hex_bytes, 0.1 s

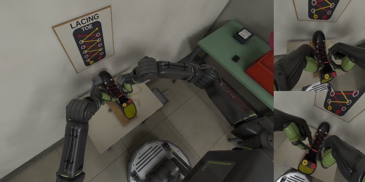R 0 599 260, -3 91 -41, -59 31 74, 0, tips 18 39 107, 19 51 109, 7 44 67, -10 42 60, -22 41 54. L -43 588 237, 73 66 18, 58 -45 -68, 5, tips 15 -32 125, 16 -61 125, 7 -44 72, -10 -41 64, -22 -40 58. Base. Camera 800, 10 90 42, 99 -11 0

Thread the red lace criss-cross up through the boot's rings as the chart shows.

800800800800800800FFF80080080080080080080080080080080080080080080082180B7FF7767AC7B8F0780080080080080080080080180F80080D80C800800800800800800
